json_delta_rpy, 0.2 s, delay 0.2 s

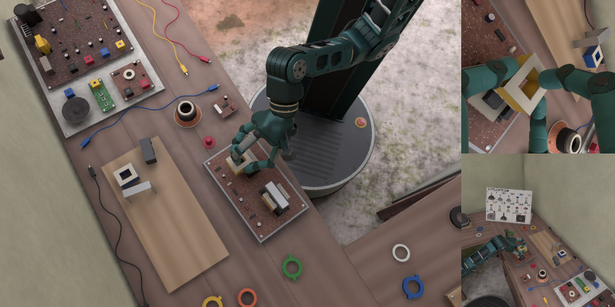R 400 -186 103, 62 -46 -63, -27 -88 39, 29, tips 0 -31 152, 8 5 146, -25 15 152. Base. Camera 652 -122 933, -30 -10 -95, -31 95 0

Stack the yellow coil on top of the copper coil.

{"arm": {"position": {"x": -1.7, "y": 1.4, "z": -1.7}, "grip": 0.10}}
